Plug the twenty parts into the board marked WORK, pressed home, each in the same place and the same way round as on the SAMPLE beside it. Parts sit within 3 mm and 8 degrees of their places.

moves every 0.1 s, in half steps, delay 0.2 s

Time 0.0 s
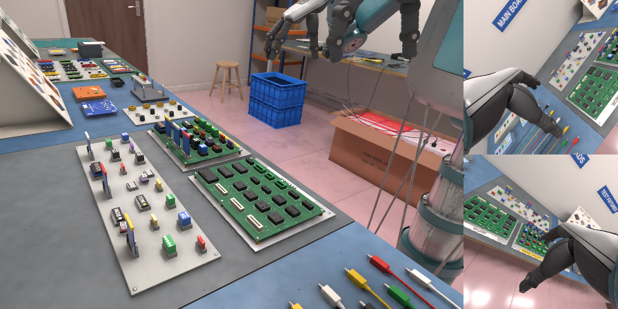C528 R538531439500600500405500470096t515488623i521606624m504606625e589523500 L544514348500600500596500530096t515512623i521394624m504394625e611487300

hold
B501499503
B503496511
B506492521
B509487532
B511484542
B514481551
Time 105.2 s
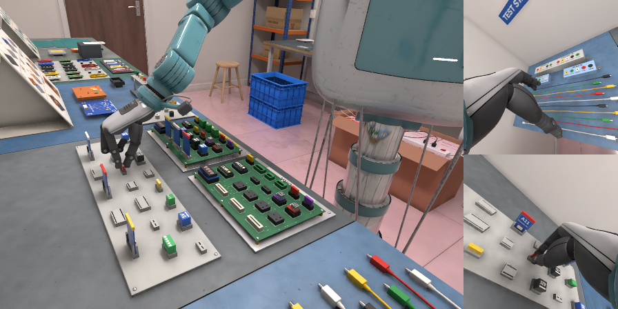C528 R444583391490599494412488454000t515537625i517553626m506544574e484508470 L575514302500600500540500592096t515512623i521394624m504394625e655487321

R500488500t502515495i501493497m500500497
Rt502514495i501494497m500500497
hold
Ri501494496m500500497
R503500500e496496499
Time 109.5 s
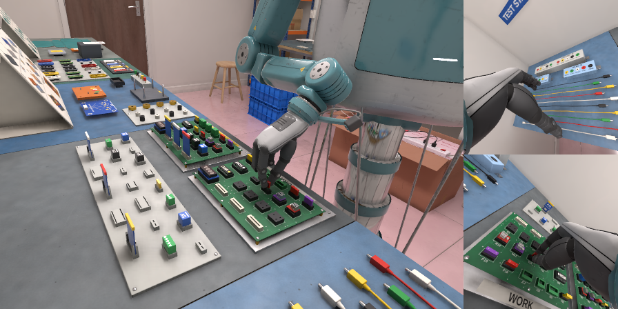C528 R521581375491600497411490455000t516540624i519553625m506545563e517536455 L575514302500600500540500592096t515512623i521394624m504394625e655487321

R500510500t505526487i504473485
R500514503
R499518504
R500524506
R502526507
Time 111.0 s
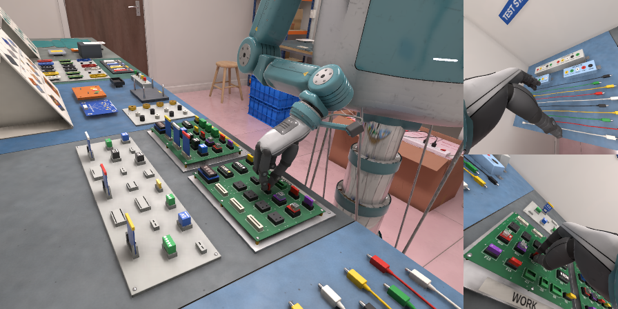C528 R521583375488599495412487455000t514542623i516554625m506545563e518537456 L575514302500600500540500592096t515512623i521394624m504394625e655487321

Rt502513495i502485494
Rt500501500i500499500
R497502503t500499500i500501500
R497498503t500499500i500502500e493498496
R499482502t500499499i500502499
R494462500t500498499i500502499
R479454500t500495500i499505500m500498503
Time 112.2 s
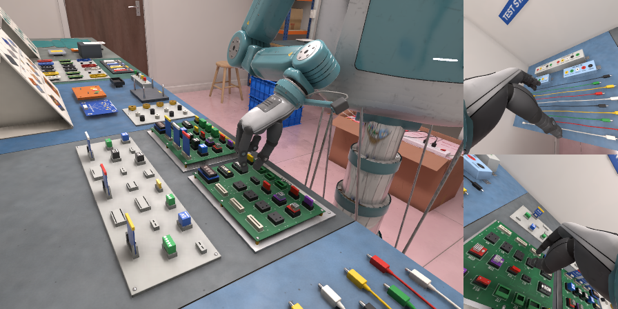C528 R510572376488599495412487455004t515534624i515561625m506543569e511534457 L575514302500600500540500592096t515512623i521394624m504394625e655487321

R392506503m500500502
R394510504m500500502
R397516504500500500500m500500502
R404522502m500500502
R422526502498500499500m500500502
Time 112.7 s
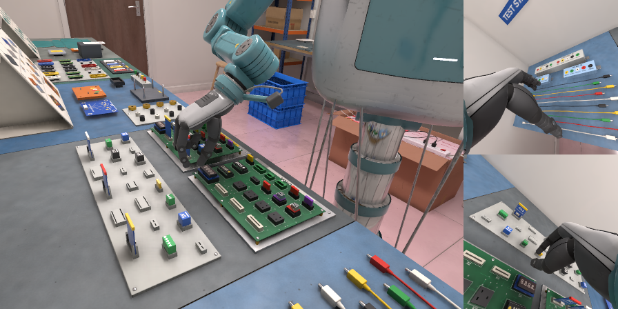C528 R482572376489599495412487455005t515532624i516561625m506543572e495523462 L575514302500600500540500592096t515512623i521394624m504394625e655487321

R445528500
R472530502500500500500
R492528501e502504494
R500528500e504506495
R501524498
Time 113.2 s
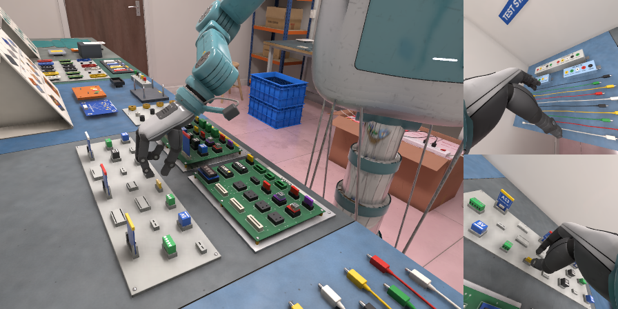C528 R466580377490599495412488455005t515532624i516561625m507543574e491519463 L575514302500600500540500592096t515512623i521394624m504394625e655487321

R501514498
R500504500
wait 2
R500500500t500504500i500496500
hold
Rt500504500i500496500
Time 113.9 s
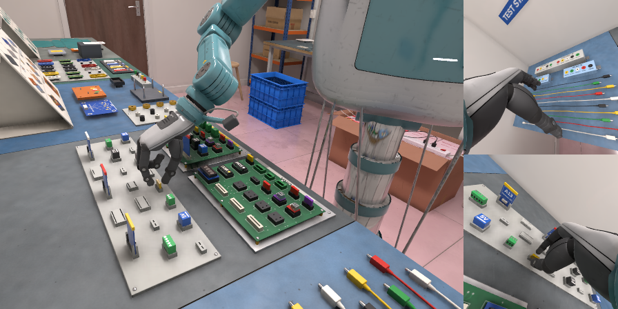C528 R466584376489599494412488455005t515532624i516561625m507543574e492520462 L575514302500600500540500592096t515512623i521394624m504394625e655487321

Rt500504500i500495500
Rt500504500
Rt500504500i500495500
Rt500501499i500498499
Rt501505498i501493497m500500499
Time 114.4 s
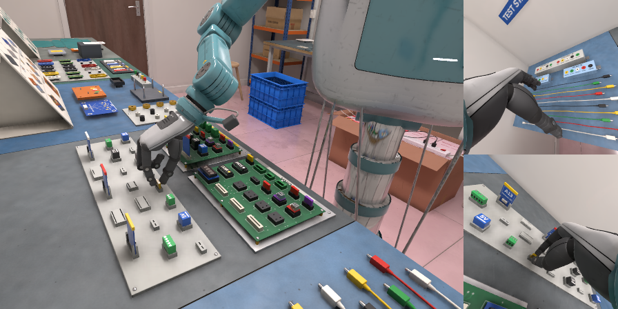C528 R466584376489599495412488455000t515537624i516556626m507543574e492520462 L575514302500600500540500592096t515512623i521394624m504394625e655487321

Rt501509496i502490495m500500497
Rt502512496i502489496
R500498500m500500497
R500492500m500500497
R500486500t501510497m500500497
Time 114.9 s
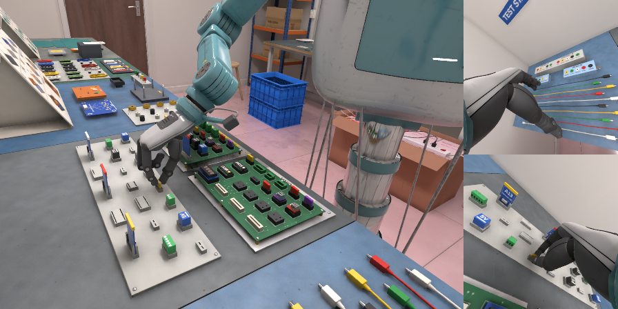C528 R466584376489599495412488455000t515538624i517553625m507543572e492520462 L575514302500600500540500592096t515512623i521394624m504394625e655487321

R500482500m500500497
R500486500
R500494500m500500497
hold
hold
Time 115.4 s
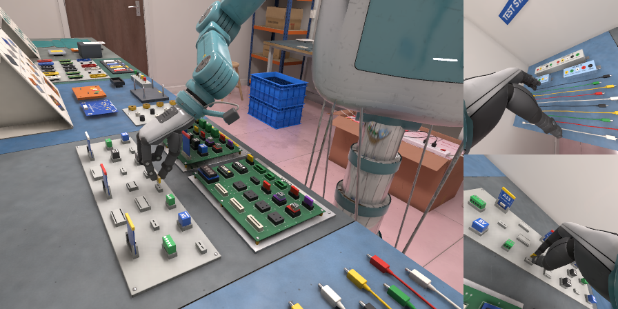C528 R466580376489599494412488455000t515538624i517554625m507543568e491519462 L575514302500600500540500592096t515512623i521394624m504394625e655487321

R519488503m500500497
R540474505
R563466509
R580466511t502511496m500501499
R589472513501500498500e522516505
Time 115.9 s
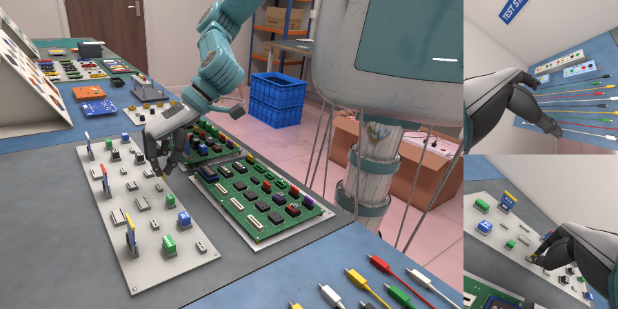C528 R470578377489599494412488455000t515538624i517554625m507544564e491519463 L575514302500600500540500592096t515512623i521394624m504394625e655487321

R593478514
R596490514
R596504514501500498500
R593520511
R586530510e549526498
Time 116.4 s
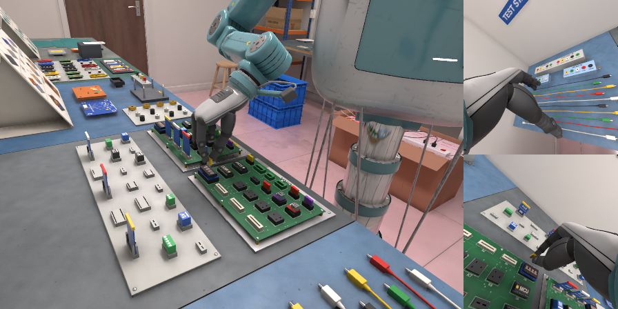C528 R494571380490599495412488455000t515539624i517554625m507545563e499525465 L575514302500600500540500592096t515512623i521394624m504394625e655487321

R570534510e540520500
R550532509500498497500
R526520504
R507506501500500500500
hold
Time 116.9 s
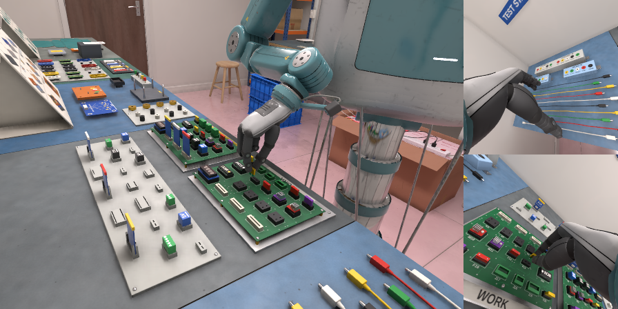C528 R514578383491599495412489454000t515539624i517554625m507545563e511531465 L575514302500600500540500592096t515512623i521394624m504394625e655487321

hold
R500502500
R500506500501498498500
R500512500
R498514499
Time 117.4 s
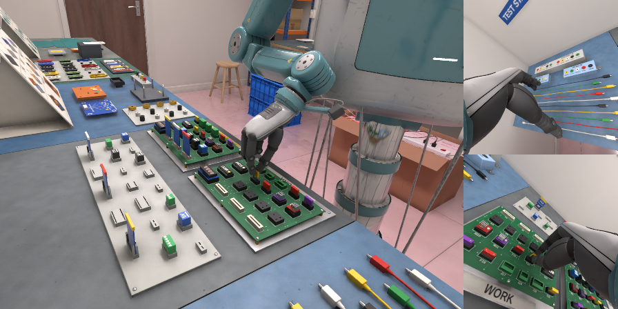C528 R515579383491599495412489454000t515539624i517554625m507545563e512532465 L575514302500600500540500592096t515512623i521394624m504394625e655487321

R500510500
hold
R500504500
R500504500
Rt502511496i502487495
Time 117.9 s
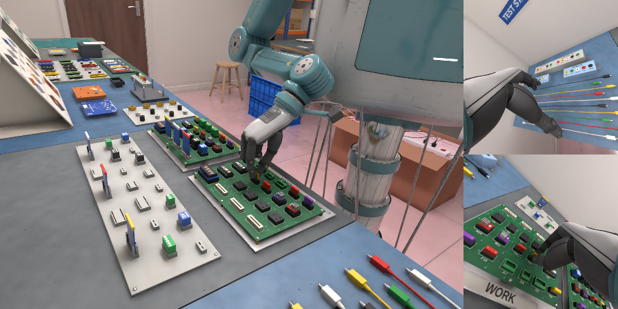C528 R515581383491600495412490454000t515540623i517554625m507545563e512532465 L575514302500600500540500592096t515512623i521394624m504394625e655487321

R502504501498500506500t503520491i504478489m500500501
R502506501495500509500t504526488i505473486
Rm500501500
R500506500i505473486
R500510500
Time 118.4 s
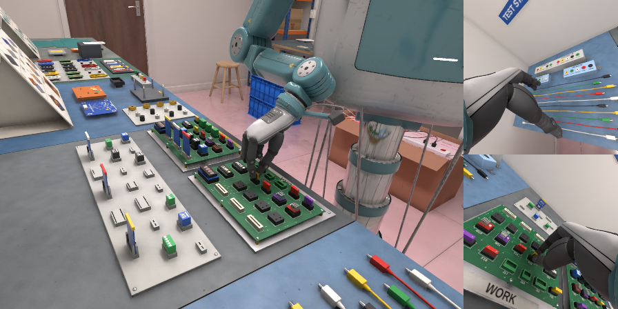C528 R515581383487599493412486454000t515541623i517553625m507545564e513532465 L575514302500600500540500592096t515512623i521394624m504394625e655487321

R500514500i505473485
R500518503
R502522504
R502524504
R502528504
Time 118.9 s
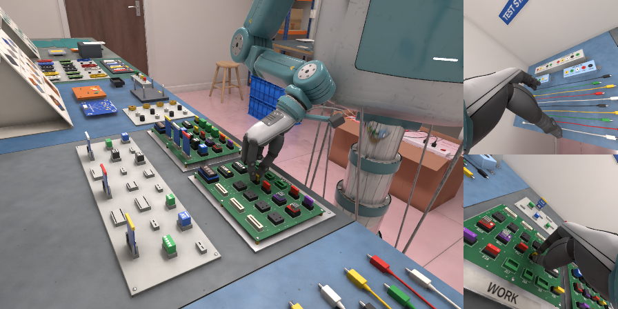C528 R516583383487599492412485454000t515541623i517553625m507546563e513532465 L575513302500600500540500592096t515512623i521394624m504394625e655487321

hold
hold
R499522504
R497516503
R496510502
R496504499
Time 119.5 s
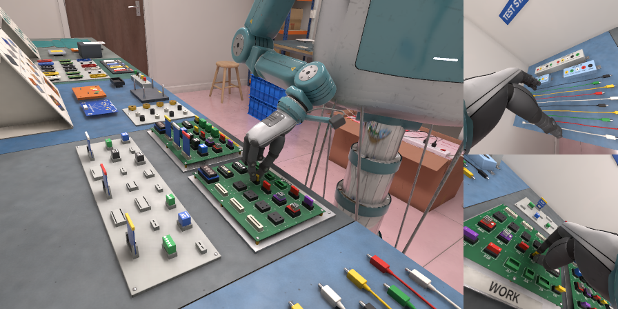C528 R516583383487599492412484454000t514542622i517554625m507546563e514532465 L576514302500600500540500592096t515512623i521394624m504394625e655487321

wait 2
R497504500t503519492i504479490
R497502500t501507498i501493498
Rt500499500i500501500
R497500500t500499500i500501500
R497488500t500499500i500502500
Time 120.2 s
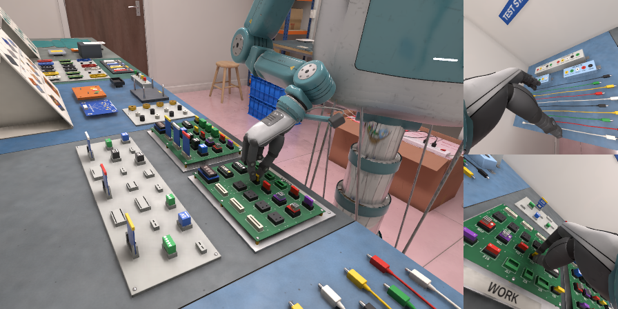C528 R516582383488599493412486454000t514541623i516554625m507546563e513532465 L575513302500600500540500592096t515512623i521394624m504394625e655487321

R496472502t500498500i500502500
R481460507t500495500i499506500m500500502e476488506
R461456514t501491500i499509500e460476513
R438456523501500498500t501492501m500499504e444462526
R420460532503500497500m500498508e432446534
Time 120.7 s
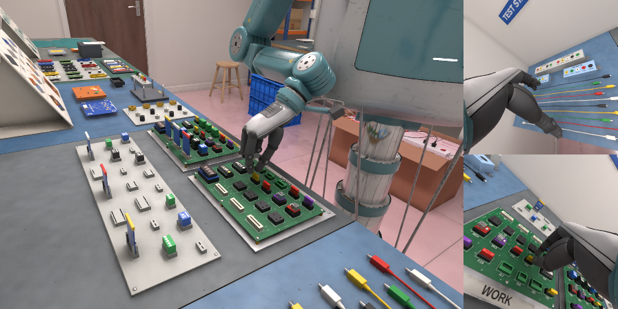C528 R514577384487599493412486454000t514537623i516557625m507546564e511531466 L575514302500600500540500592096t515512623i521394624m504394625e655487321

R409464536503498497500e425428539
R406466536503498497500e424414540
R405472537503500497500m499500502e425402536
R405478537503500497500m499500502e430392530
R404486536e436384522
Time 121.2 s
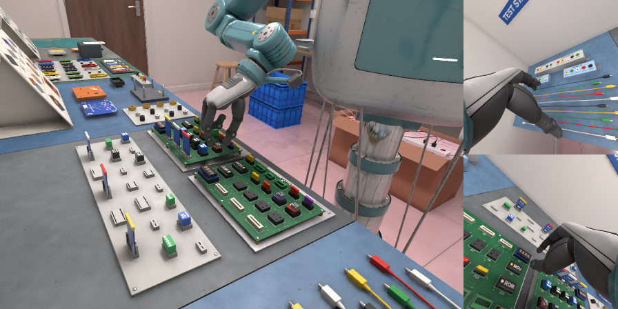C528 R493567392490599495413489453010t515529624i515565626m507543572e493515475 L575513302500600500540500592096t515512623i521394624m504394625e655487321

R402492538501500498500e447384513
R405500537503500497500e466404513
R406508536503498497500e498450524
R404514536501498498500e527498539
R401520539501500498500e538526538
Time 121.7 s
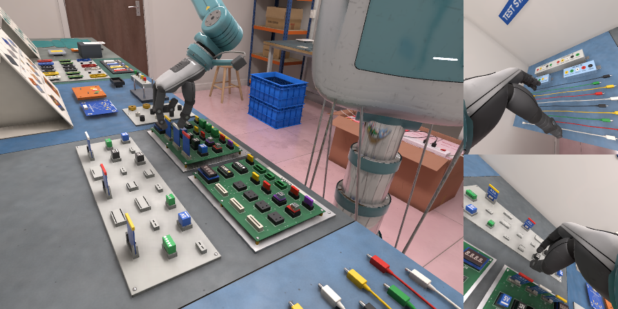C528 R468564402493600496413492452010t515529624i516565626m506543574e478486480 L575514302500600500540500592096t515512623i521394624m504394625e655487321

R402526540501500498500e532532524
R405532537503500497500e512520505
R409534536e489502485
R413536534501498498500
R430536527501498498500
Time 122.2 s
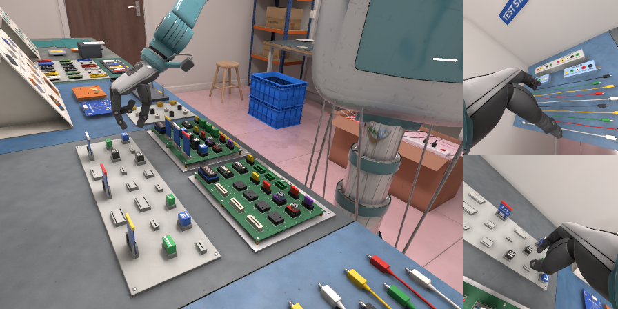C528 R442570412497600498413496451010t515529624i516565626m506543574e484488487 L575514302500600500540500592096t515512623i521394624m504394625e655487321

R449536520
R475534510
R492532503
R502528501
R500520500
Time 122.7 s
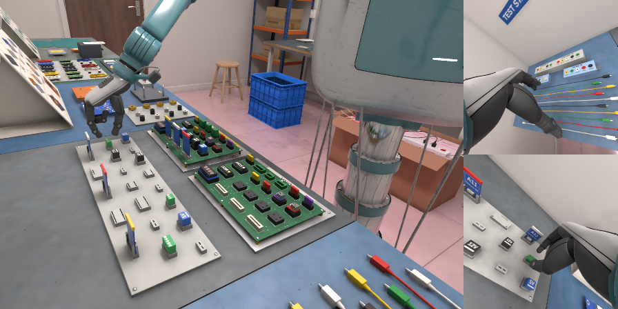C528 R426579418498600499413498450010t515529624i516565626m506543574e479488480 L575514302500600500540500592096t515512623i521394624m504394625e655487321

R500512500
hold
hold
hold
Rt500505500i500495500
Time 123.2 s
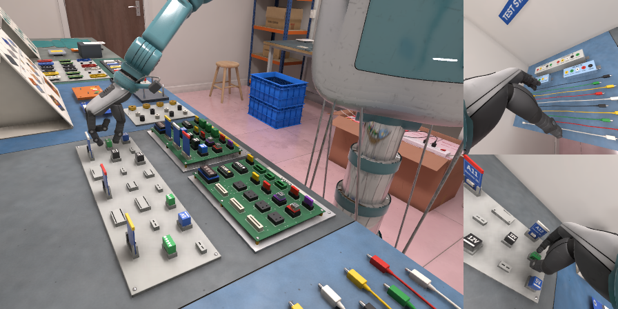C528 R426584418498600499413498450010t515529624i516565626m506543574e480492479 L575514302500600500540500592096t515512623i521394624m504394625e655487321

hold
Rt500505500i500494500
Rt500505500i501494500
Rt500504500i501494500
Rt500501500i500498500
Rt500505498i500495498m500500499
